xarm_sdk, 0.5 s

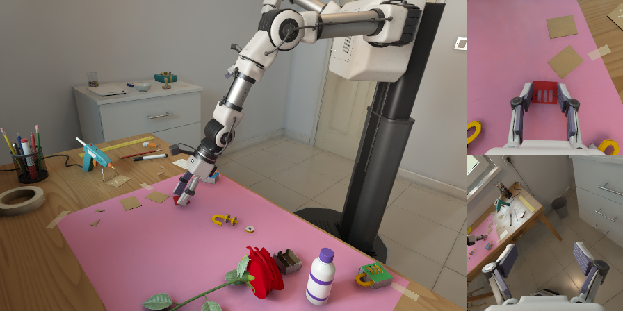R 589 -301 253, 71 41 -56, 20 -89 -40, 96. L 683 464 19, 49 21 -85, 40 -92 0, 46. Camera 535 1167 479, 0 -91 -42, -100 -2 5
right.set_servo_cartesian([588.8, -301.0, 252.6, -144.6, -46.1, -14.5])
right.set_gripper_position(850)
left.set_servo_cartesian([682.5, 464.2, 18.8, 179.9, -32.0, 23.7])
left.set_gripper_position(405)

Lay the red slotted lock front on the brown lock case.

right.set_servo_cartesian([588.3, -301.1, 253.1, -144.5, -46.2, -14.5])
left.set_servo_cartesian([682.8, 464.4, 30.3, 180.0, -32.0, 23.7])
left.set_gripper_position(372)
